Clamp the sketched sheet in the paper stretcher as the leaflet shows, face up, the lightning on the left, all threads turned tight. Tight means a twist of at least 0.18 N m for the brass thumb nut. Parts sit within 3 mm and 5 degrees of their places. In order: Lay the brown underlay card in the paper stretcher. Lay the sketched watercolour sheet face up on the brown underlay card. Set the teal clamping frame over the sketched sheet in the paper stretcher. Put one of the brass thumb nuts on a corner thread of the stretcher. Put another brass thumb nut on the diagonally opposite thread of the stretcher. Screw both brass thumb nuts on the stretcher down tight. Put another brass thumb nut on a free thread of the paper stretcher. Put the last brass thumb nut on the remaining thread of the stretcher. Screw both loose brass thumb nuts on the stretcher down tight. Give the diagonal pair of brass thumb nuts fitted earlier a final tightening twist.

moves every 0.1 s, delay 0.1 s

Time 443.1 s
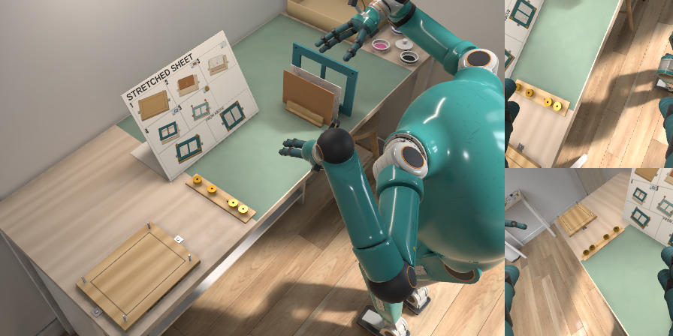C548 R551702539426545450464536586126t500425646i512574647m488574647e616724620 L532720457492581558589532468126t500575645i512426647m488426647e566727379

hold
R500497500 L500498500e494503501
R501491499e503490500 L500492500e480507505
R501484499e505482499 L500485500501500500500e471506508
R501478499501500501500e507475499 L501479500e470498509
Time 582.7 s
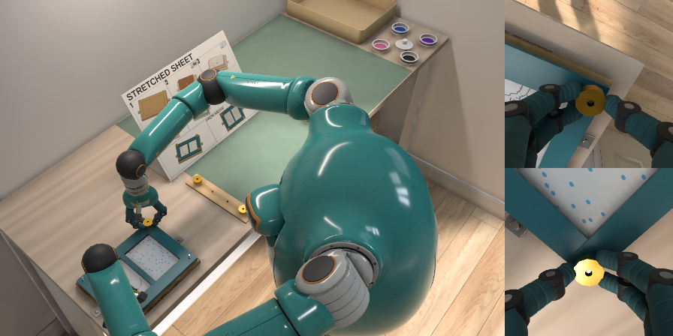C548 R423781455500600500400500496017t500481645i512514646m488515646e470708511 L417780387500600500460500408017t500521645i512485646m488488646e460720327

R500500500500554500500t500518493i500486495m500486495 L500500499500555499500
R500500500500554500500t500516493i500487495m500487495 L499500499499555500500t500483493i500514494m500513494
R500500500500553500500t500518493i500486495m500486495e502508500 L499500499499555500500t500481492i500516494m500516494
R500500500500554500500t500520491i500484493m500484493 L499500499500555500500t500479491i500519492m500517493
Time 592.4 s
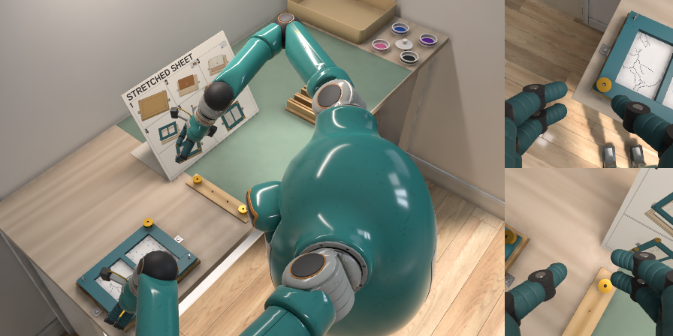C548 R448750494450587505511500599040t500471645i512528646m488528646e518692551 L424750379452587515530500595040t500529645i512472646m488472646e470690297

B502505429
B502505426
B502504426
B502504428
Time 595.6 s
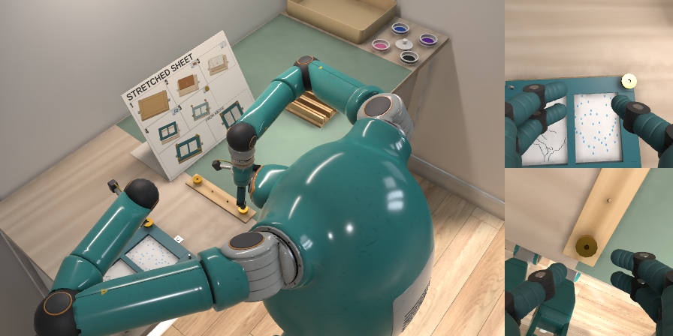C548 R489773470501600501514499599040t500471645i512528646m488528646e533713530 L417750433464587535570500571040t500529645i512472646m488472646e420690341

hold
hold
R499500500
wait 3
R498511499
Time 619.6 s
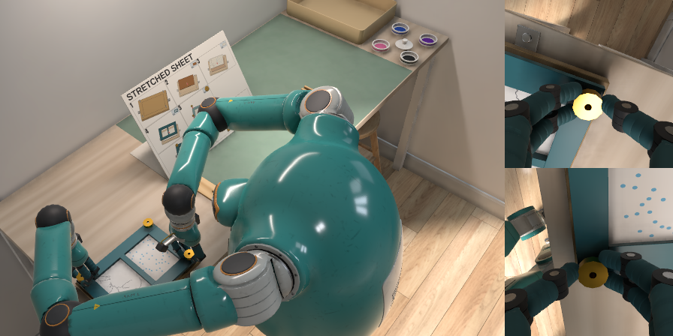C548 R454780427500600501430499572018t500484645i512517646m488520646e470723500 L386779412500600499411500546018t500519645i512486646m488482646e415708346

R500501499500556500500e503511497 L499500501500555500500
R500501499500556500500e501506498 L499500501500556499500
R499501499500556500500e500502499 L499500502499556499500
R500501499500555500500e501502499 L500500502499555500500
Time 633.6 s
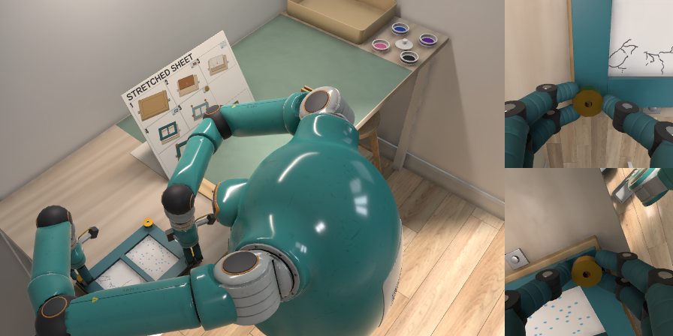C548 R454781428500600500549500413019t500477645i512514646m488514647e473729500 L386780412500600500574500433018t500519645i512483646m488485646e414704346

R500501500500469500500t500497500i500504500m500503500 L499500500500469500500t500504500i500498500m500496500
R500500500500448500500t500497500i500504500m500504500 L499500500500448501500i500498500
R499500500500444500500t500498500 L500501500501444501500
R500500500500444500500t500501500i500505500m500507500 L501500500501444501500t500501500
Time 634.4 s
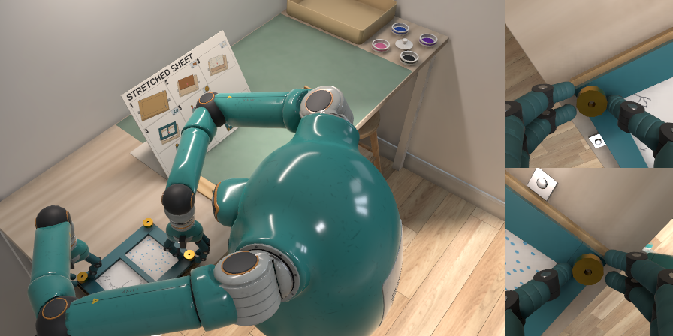C548 R454781428500600500599500513030t500476645i512522647m488523647e469719501 L386780412500600500590500544027t500525645i512479647m488481646e414704346

R500500500500445500500 L500500500500444501500
R500499500500444500500 L500499500501444501500t500499500
R500499500500444500500 L500500500501444500500m500499500
R499500500500444500500 L500500499501444500500
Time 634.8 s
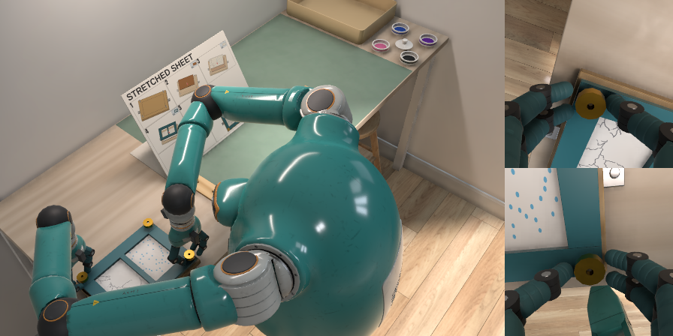C548 R454781428500600500557500582030t500476645i512523647m488523647e467713501 L386780412500600500528500596029t500524645i512477647m488479647e414706346

R500500500500445499500 L500500500500444501500
R500499500500444499500 L500500500500444501500
R500500500500444500500 L500500500501444501500
R500500500500444500500 L500500500501444500500
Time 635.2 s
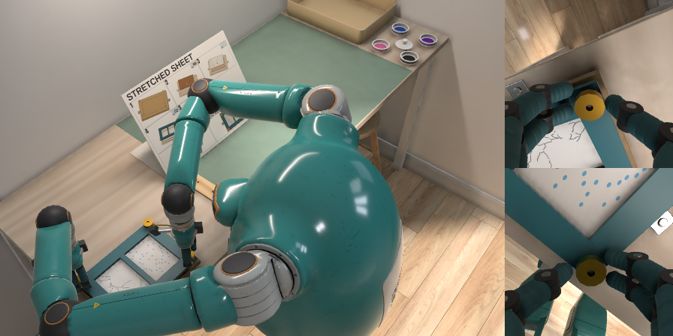C548 R454781428500600500488500599030t500476645i512523647m488523647e465707501 L386780412500600500457500590029t500524645i512477647m488478647e415707346

R500500500500444500500 L500500500501444500500t500501500
R499499500500444500500 L500501500500444501500m500499500
R500500500501444499500e496486496 L500500500500444501500e499500500
R500500500501444499500 L501500501501444500500
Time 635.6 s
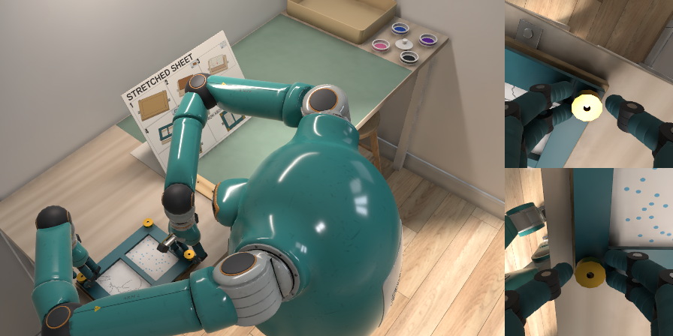C548 R454781428500600500413500549030t500476645i512523647m488523647e464702500 L386780412500600500402500518029t500524645i512477647m488478647e415709345

R500500500500444500500 L500500500501445500500
R500499499500444500500 L500500500501444501500
R500499500500444499500t500504500i500496500m500495500 L500500500500444501500t500496500i500505500m500504500
R500500499500444499500t500505500i500495500m500494500 L500500500500444500500t500495500m500505500
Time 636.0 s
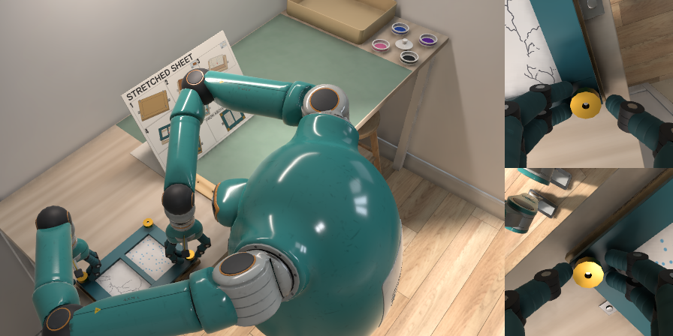C548 R454781428500600501405500468029t500476645i512523647m488523647e463697498 L386780412500600500420500440030t500524645i512477647m488477647e415710345

R499500500500444500500t500501500i500495500m500494500 L500500500501444500500i500505500m500505500
R499500500500444500500t500499500i500495500m500494500 L500500501501444501500t500495500i500501500m500505500
R499499500501448500500i500495500m500494500 L500500500500448501500t500499500i500499500m500505500
R499500500501467500500i500495500m500494499 L500500500500466500500t500498499i500503499m500502499
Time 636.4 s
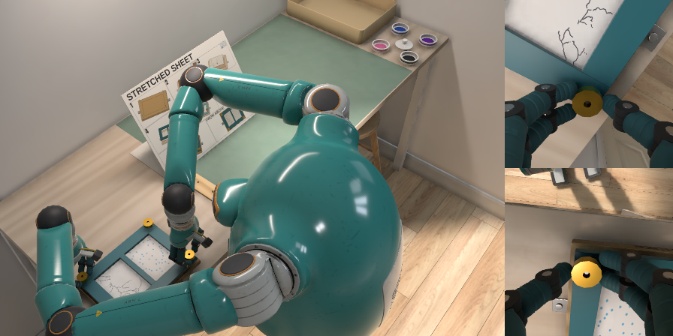C548 R454781428500600500450500413024t500477646i512517647m488517647e462694497 L386780412500600500480500402021t500520646i512481647m488481647e416713345

R500500500500488500500i500495500m500494499 Lt500494498i500507498m500503499
R500500500i500499500m500494500 Lt500491497i500510497m500505498
Rt500506498i500497499m500497499 L500500500t500493498i500508498m500503499
R500500500500504500500t500510497i500494498m500495498 L500500500500504500500t500493498i500508498m500504499
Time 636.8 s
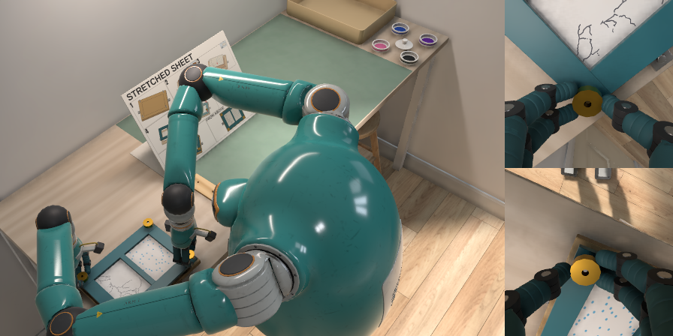C548 R454781428500600500478500403021t500476646i512514647m488512648e462693497 L386780412500600500510500400019t500519645i512482647m488484646e416713345

R500501500500523500500i500494497m500495497e500500500 L500500500500523500500
R500500500500544500500 L500500500500544500500
R501500500500554500500 L500500499499554500500
R501500500499556500500 L500500499499555499500
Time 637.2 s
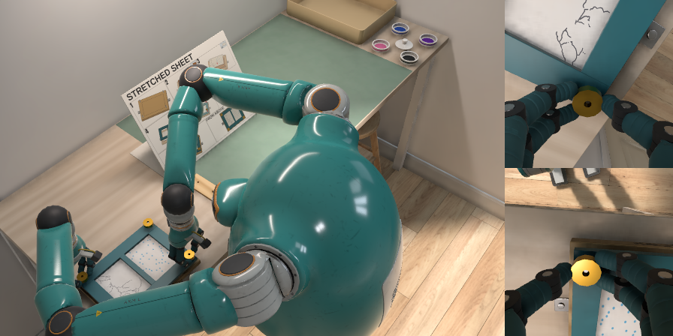C548 R454781428500600501447501415019t500477646i512514646m488513647e462693497 L386780412500600500476500403018t500519645i512482647m488484646e416713345

R501500500499557500500t500509497i500494498m500493497 L500500499499556499500
R501500499500557501500t500510497i500492498m500491497 L500500499499557500500t500492497i500510497m500504498
R501500499500555501500t500510496i500491497m500490496 L500500499499556500500t500491497m500505498
R501500498499556500500 L500500498499556499500t500490496i500511496m500506498
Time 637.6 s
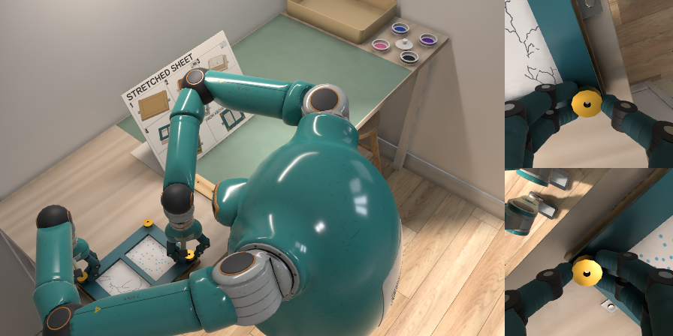C548 R454781429500600501400500493018t500478645i512514647m488513647e463697498 L386780413500600500408500461018t500518645i512482647m488484646e415710345

R501500498499557500500t500510497 L500500498499556499500
R501500498500556500500 L500500498499556500500
R501500498500555501500 L500500498500556500500
R501500497499555501500 L499500498499555499500
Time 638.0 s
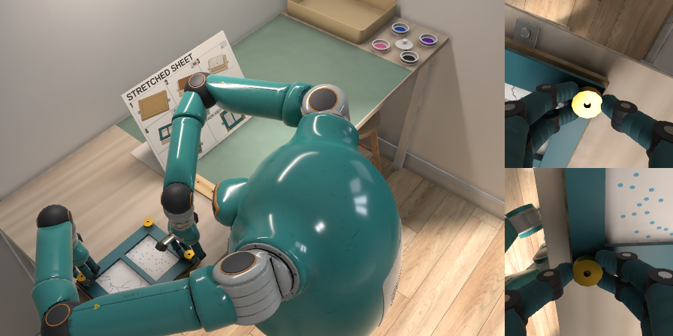C548 R454781429500600501422500562018t500479645i512514647m488513647e464702499 L386780413500600500406500533017t500518645i512483647m488484646e415709346

R501500497499556501500 L499500497499556499500
R501500497499557500500 L499500497499556500500
R501500497499556500500 L499500497499556500500
R500501497499556501500 L498500497499556500500
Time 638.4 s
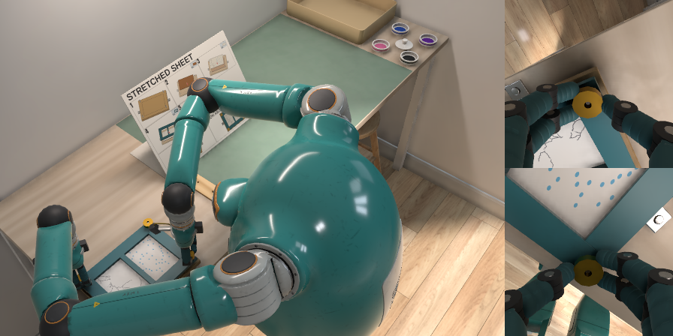C548 R454781429500600501503499600018t500480645i512515647m488514647e465707501 L386780413500600500470500596017t500519645i512483646m488485646e415707346

R500500497500555501500 L498500497499555499500
R500500498500556500500 L498500498499556500500
R500501498499556500500 L498500498499556500500
R500501498499555501500 L497500498499555500500
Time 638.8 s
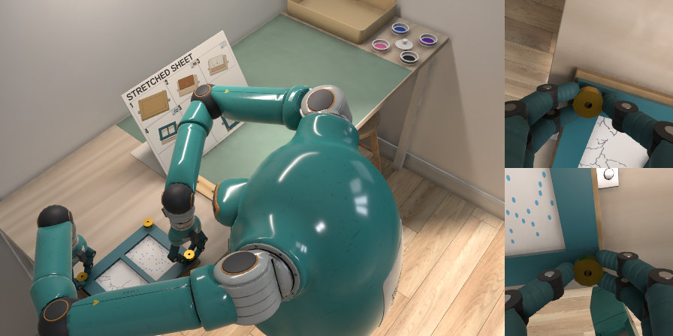C548 R454781429500600501576499565018t500479645i512515647m488514647e467712501 L386780413500600500551500586017t500519645i512483646m488485646e414706346

R500501498500556501500 L497500498499556499500
R499501498500556501500 L497500498500556499500
R499501498500556500500 L498500499500556500500
R499501499500556500500 L498500499499556500500
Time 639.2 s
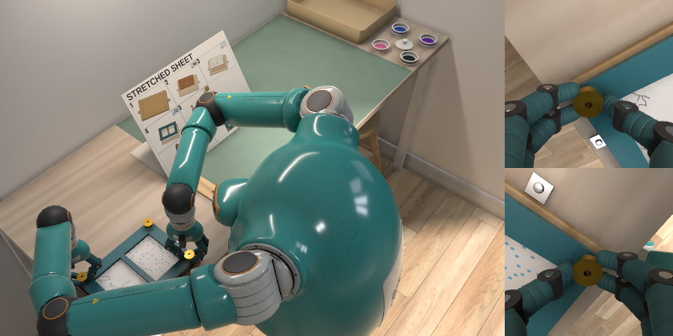C548 R454781428500600501599500488018t500479645i512514647m488513646e469719501 L386780412501600500598499520017t500519645i512484646m488486646e414705346

R499501499500556501500 L498500499499556500500
R500501499500556501500t500507498i500493498m500493498 L498500499499556500500t500491497i500506498m500503499
R500501500500557501500t500502499i500498499m500498499 L498500499500556500500t500497499i500502499m500501499
R500501500500549501500t500499500i500501500m500501500 L498500499500548499500t500501500i500499500m500499500
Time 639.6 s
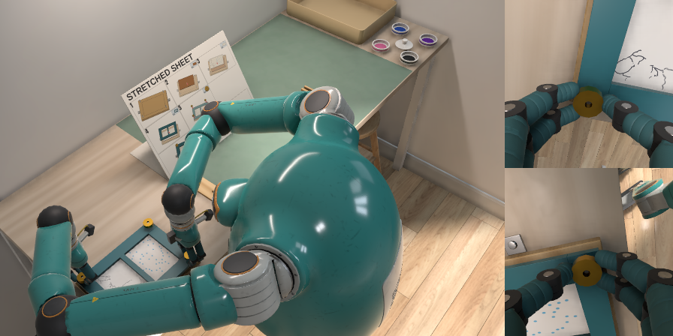C548 R454781428500600500566500425018t500478646i512514646m488513646e471726500 L386780412500600500587500450017t500519645i512483646m488485646e414704346

R500501500500510500500t500498500i500503500m500502500 L498500499500510500500t500502500i500498500m500498500
R500501500500468499500t500497500i500504500m500503500 L499500500500469501500t500504500i500498500m500497500
R500501500500448500500t500496500i500505500m500505500 L500500500500448501500t500504500i500497500m500496500
R499500500500444500500 L501500500501444500500
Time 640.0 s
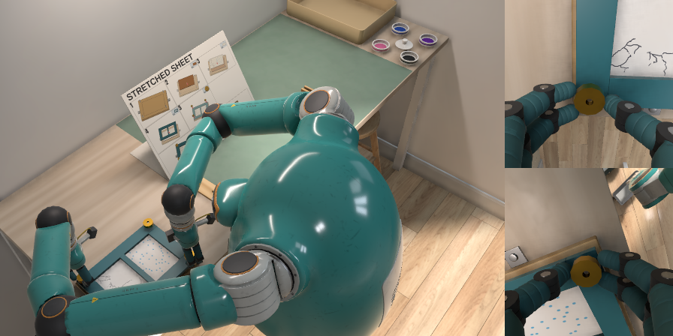C548 R454781428500600500560500420024t500475646i512517647m488516647e472728500 L386780412500600500583500444023t500522645i512480647m488483646e414704346

R500499500500444500500t500500499i500504500m500505500 L500500500501444500500
R500499500500444500500t500503500i500504500m500505500 L500500500500444501500m500497500
R500500500500445499500 L500500501500444501500t500499500i500499500m500497500e500499501
R499500500500445499500 L500500501501445501500
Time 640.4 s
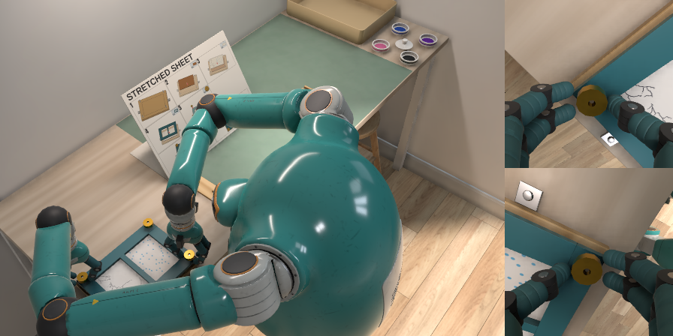C548 R454781428500600500600500492029t500475645i512522647m488521647e469721501 L386780412500600500597500524028t500525645i512478647m488480646e414705346

R499500500500444500500 L500499500501444501500
R500500500500444500500 L500500499501444500500
R500499500500445499500 L500500500501445500500
R500499500500444500500 L500501500500444501500
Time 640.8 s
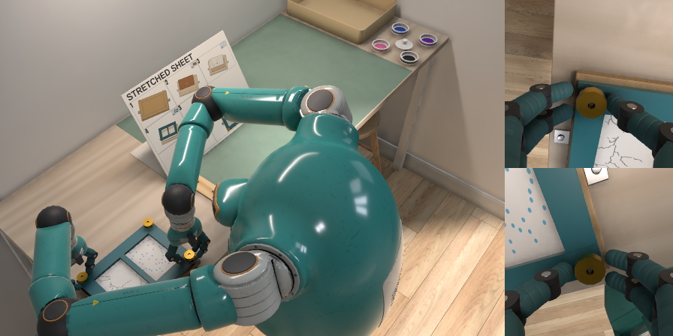C548 R454781428500600500573500568029t500476646i512523647m488523647e467714501 L386780412500600500548500588029t500524646i512478647m488478646e414706346

R500500500500444500500 L500500500500444501500
R500500500500444499500 L500500500501444501500
R499500500500444500500 L500500500501444501500
R500500500500444500500 L500500500501444500500
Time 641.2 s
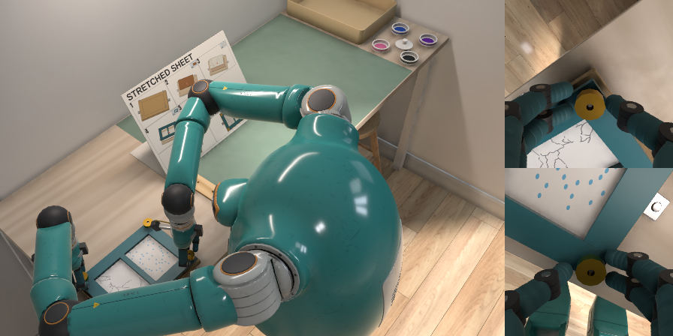C548 R454781428500600500498500600030t500476646i512523647m488523647e465708501 L386780412500600500466500594029t500524646i512477647m488478646e415707346

R500500500501445500500 L500500500501445500500e500500501
R500500500501444499500 L500500500500443500500m500499501
R500500500500444499500 L500500500500444501500
R500500500500444499500e497487498 L501501500500444501500m500499500
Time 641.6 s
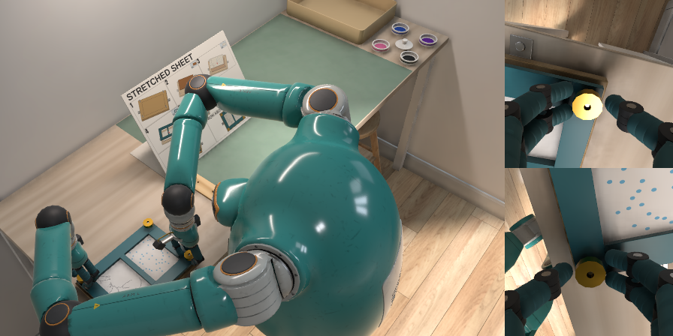C548 R454781428500600501425500567030t500476646i512523647m488523647e464703499 L386780412500600500408500538029t500524646i512477647m488477647e415708346

R500499500500444500500 L500500500501444501500
R500499499500444500500 L500499500501444501500
R500500500500444499500 L500500500501444500500
R500500500500444499500t500504500i500496500m500496500 L500500501501445500500t500496500i500505500m500504500
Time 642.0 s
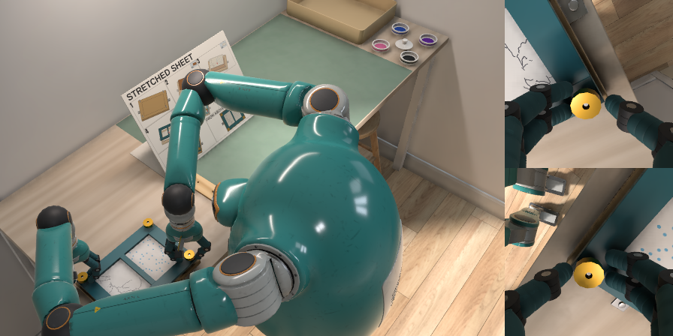C548 R454781428500600500401500489030t500476646i512523647m488523647e463698498 L386780412500600500410500457029t500524646i512477647m488477646e415710345

R500500500500445500500t500505500i500495500m500495500 L500500500500444500500t500495500
R500500500500445500500t500505500i500495500m500495500 L500500500500444501500t500495500i500506500m500504500
R499500500500443500500t500500499i500495500m500495500 L500500500501444501500t500495500i500501500m500504500
R498500500501448500500t500500499i500495500m500495500 L500500500501448500500t500500499m500504501
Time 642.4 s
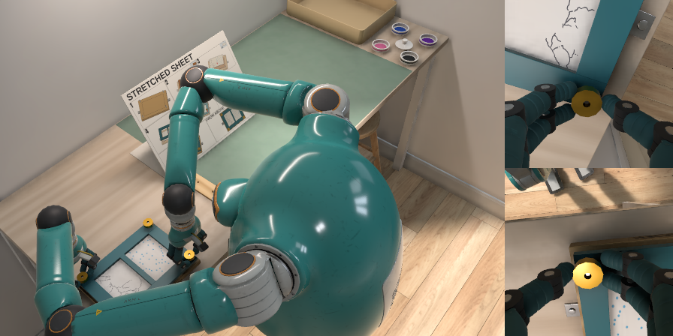C548 R454781428500600500441500419023t500478646i512518647m488518647e462695497 L386780412500600500471500404022t500520646i512482647m488481646e416712345

R498500500501467500500i500495500m500495500 L499500500500467500500m500505500
Rt500501500i500495500m500495500 Lt500496499i500504499m500501499
Rt500501500i500495500m500500499 L499500500500498500500t500491498i500508498m500502498
Rt500505499i500497499m500497499 Lt500487496i500511496m500504497
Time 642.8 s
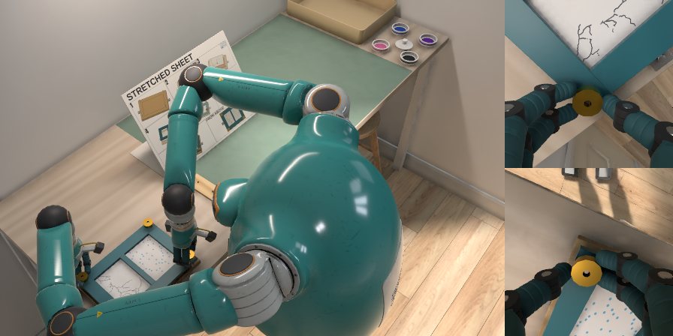C548 R454781428500600501477501403021t500476646i512514647m488515647e462693496 L386780412500600500510500400020t500520645i512481647m488483647e416713345

R500500500500504500500t500511496i500494497m500494497 L500500500500504500500t500486494i500513495m500508497
R500500500499522500500t500518493i500489494m500488495e500500500 L500500500500523500500t500480491i500519493m500513495
R500500500499542500500t500525489i500483492m500483493 L499500500500543500500t500478490i500520492m500515495
R500500500500552500500t500521491i500486494m500485494 L500500500500552500500t500480491i500518493m500512496
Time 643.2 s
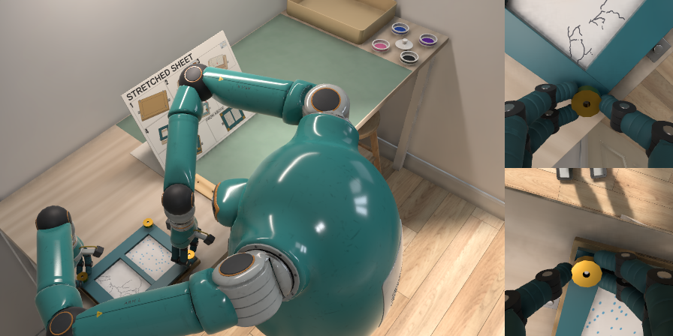C548 R454781428500600500456500410018t500478645i512512646m488514646e462693496 L386780412500600500488500401016t500517645i512482647m488484645e416713345

R500500500500555500500t500516494i500490496m500488495 L500499500499555500500t500485494i500515495m500508498
R500500500500554501500t500518493i500488495m500485494 L500500500499555499500m500509497
R500500500500554501500t500520492i500486494m500484493 L500500500499554499500
R501500499500555500500t500516494i500489496m500487495 L501500499499555500500
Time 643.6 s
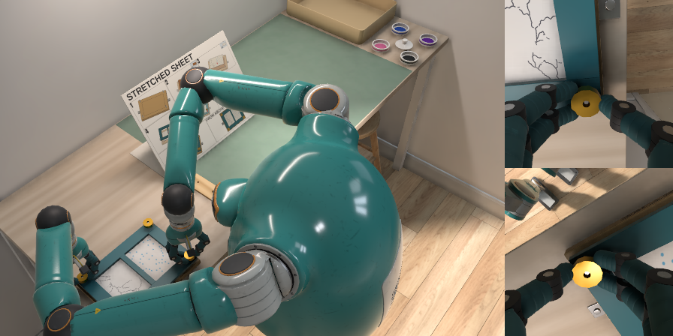C548 R454781428500600501405500470018t500479645i512512646m488514646e462696498 L386780412500600500419500441017t500517645i512482647m488484646e415711345

R501500499499554500500 L501500499499554500500t500483492i500517493m500511495
R501500499499554500500t500517494i500488495m500486495 L501500498499555499500t500480491i500519492m500513495
R501500499499554500500t500519493i500486494m500484494 L500500498499555499500t500478489i500520491m500514494
R501500499500554500500t500521491i500484493m500482492 L500500498499554500500i500520492
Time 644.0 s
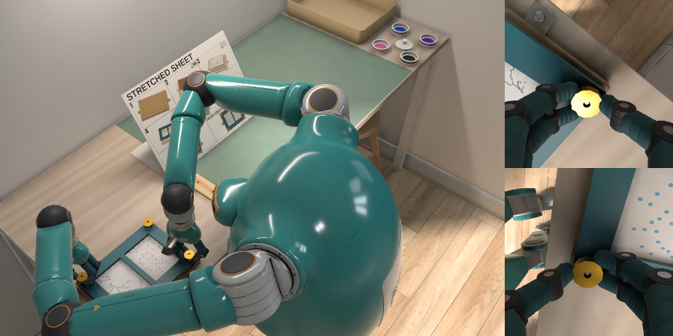C548 R454781428500600500412500548018t500479645i512513646m488515646e463700499 L386780413500600500402500518016t500517645i512483647m488484646e415709346

R502500498500555500500t500521491m500481492 L500500497499555500500t500478490
R502500498500554501500 L500500497499555499500
R502500498499554501500 L499500497499555499500
R501500498499554500500 L499500496499554500500
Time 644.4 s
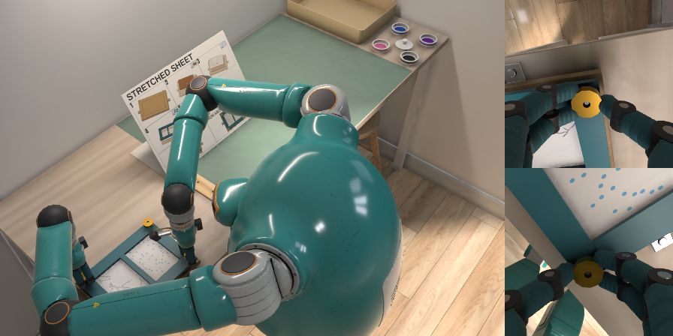C548 R454781429500600501474499597017t500480645i512513646m488515646e464705500 L386780413500600500446500584016t500517645i512483646m488485645e415708346

R501500497499554500500 L499500496499554500500
R501500497500555500500 L498500496499555500500
R501500497500554500500 L498500497499554500500
R501501497499555501500 L497500497499555500500
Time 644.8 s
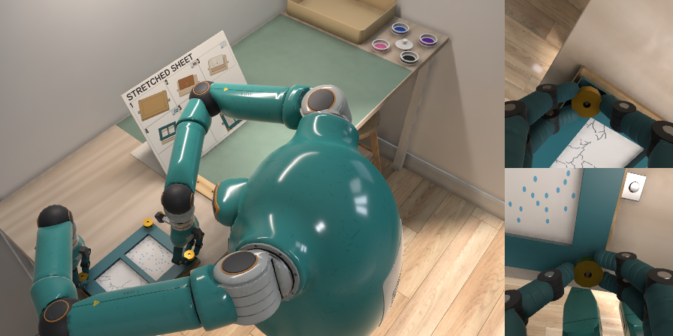C548 R454781429500600501552499585017t500480645i512513646m488515646e466710501 L387780413500600500524500597016t500517645i512483646m488485645e414707346

R501501497499555501500 L497500497499555500500
R500500497499554501500 L497500497499554500500
R500501497500551500500 L496500497499551500500
R500501497500532500500 L496500498500532500500
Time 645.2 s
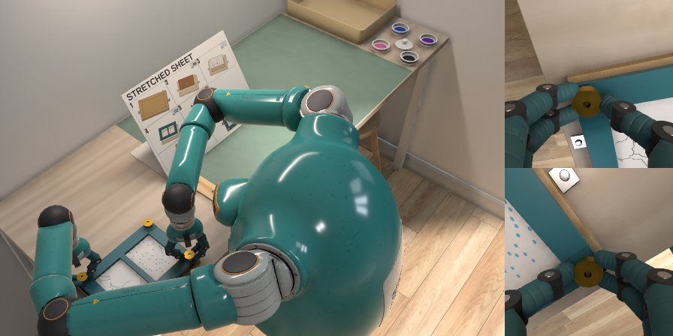C548 R454781429500600501595500531017t500480645i512513646m488515646e468716502 L387781413500600500581500558016t500517645i512483646m488485645e414705346

L496500498500511500500
hold
R499500497499500500500
hold
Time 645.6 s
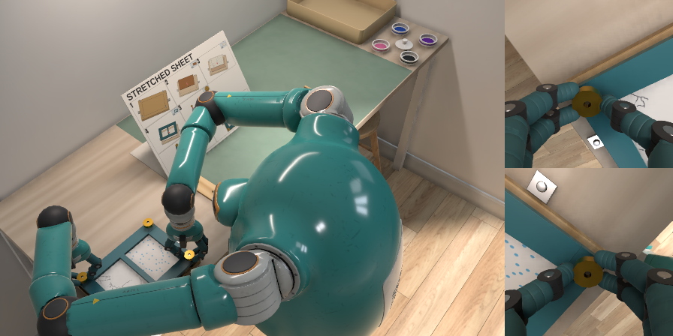C548 R454781429500600501600500502017t500479645i512513646m488515646e468718501 L387781413501600500595499532016t500517645i512483646m488485645e414705346

hold
L497500499500500501500
R499501498500503501500t500523490i500482492m500480491 L497500499500504501500t500476488i500520491
R500501498500520501500t500524489i500481491m500479490 L496500499500520501500t500475488i500521491m500514495
R500500498500538501500 L496500499500537500500t500475487m500515494
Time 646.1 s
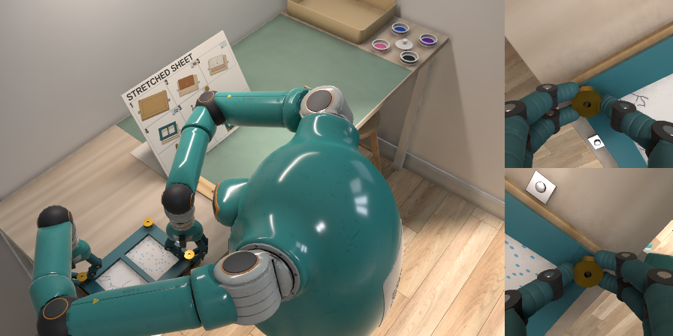C548 R454781429500600501600500500017t500480645i512513646m488515646e469719502 L387781413501600500596499530016t500517645i512483646m488485645e414705346

R499501498499545500500m500479491 L496499499499545500500
R499501498499542500500 L497499499499542500500
R499500498500525501500 L497500499500526501500
hold
